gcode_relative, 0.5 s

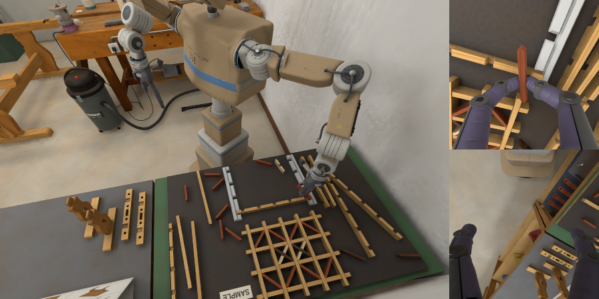R 346 -24 338, 0 0 -100, 0 100 0, 126, tips 0 -74 146, 0 74 147. L 82 650 89, 0 0 -100, -98 17 0, 3, tips 0 9 145, 0 -11 146. Base. Camera 562 733 881, -37 -48 -79, -76 65 -4

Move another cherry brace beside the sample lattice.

T1 G91 G1 X0.1 Y0.3 Z0.0
T2 G91 G1 X-17.5 Y113.8 Z-9.3 A0.0 B0.1 C12.2 S0.0
